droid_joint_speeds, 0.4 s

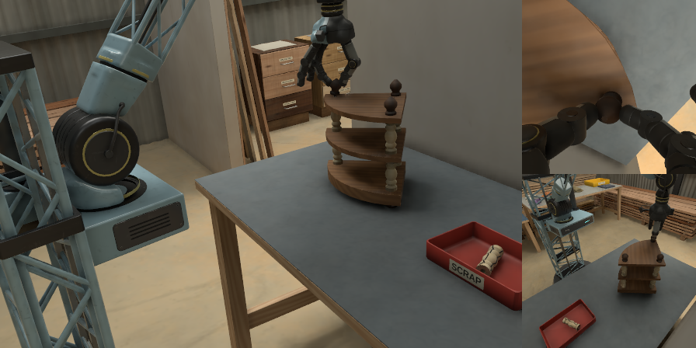R joints 0 34 15 82 -9 64 -97, 795 130 309, 0 1 -100, -40 92 0, 21, tips 0 -23 175, 30 94 176, 0 21 177, -30 94 176. Torso joints 477. Base. Camera -214 -1014 684, 49 78 -39, 82 -57 -10

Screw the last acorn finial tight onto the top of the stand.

[-0.25, -0.04, -0.37, 0.03, 0.21, -0.05, 1.55, 0.96, 0.000, 0.000, 0.000, 0.000, 0.000, 0.000, 0.000, 0.000, 0.000, 0.000, 0.000, 0.000, 0.000, 0.000, 0.000, 0.000]
